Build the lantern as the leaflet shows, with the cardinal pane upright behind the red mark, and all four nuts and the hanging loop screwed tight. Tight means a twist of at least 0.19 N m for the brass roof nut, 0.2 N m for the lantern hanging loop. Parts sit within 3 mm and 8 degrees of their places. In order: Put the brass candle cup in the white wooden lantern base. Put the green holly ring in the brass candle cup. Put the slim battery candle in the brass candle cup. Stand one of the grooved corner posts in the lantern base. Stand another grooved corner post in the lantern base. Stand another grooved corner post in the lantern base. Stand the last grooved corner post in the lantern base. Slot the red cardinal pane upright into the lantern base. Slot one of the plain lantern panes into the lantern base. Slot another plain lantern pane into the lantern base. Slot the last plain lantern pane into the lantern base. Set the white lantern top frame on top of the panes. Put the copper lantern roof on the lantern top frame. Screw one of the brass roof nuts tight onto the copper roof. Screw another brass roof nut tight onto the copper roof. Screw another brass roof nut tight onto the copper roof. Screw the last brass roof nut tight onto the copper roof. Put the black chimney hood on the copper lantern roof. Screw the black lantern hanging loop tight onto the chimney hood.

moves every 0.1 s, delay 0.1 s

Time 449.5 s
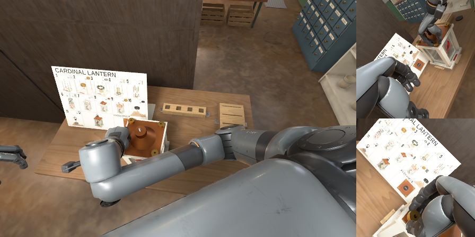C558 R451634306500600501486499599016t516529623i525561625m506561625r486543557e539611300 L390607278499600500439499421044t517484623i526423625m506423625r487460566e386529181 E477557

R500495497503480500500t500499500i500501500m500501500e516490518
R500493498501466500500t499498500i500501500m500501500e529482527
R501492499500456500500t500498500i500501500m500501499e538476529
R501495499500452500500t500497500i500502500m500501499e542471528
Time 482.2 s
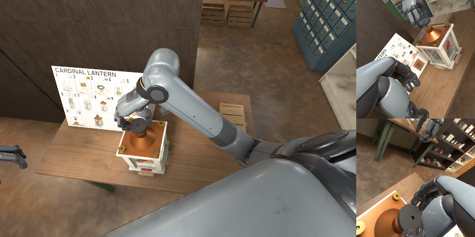C558 R467615318502600499401502486047t517512623i526576625m506575624r486542556e554616291 L390607279499600500439499421044t517484623i526423625m506423625r487460566e386529181 E477557

hold
hold
R500501500
R500502500
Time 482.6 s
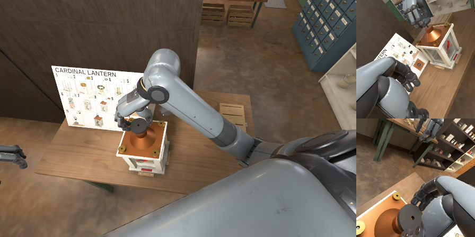C558 R467615318502600499401502486047t517512623i526576625m506575624r486542556e555616291 L390607278499600500439499421044t517484623i526423625m506423625r487460566e386529181 E477557

R500503500
R500505500
R499506500
R500505500
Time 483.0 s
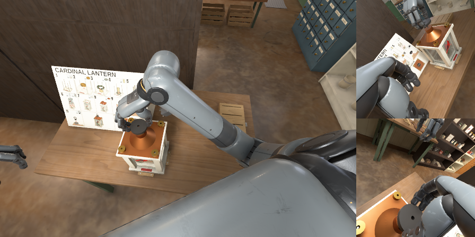C558 R467617318502600499401502486047t517512623i526576625m506575624r486542556e555616290 L390607278499600500439499421044t517484623i526423625m506423625r487460566e386529181 E477557

R501504500t500512499i500494499r500501500
R501504500
R500505500
R500505500
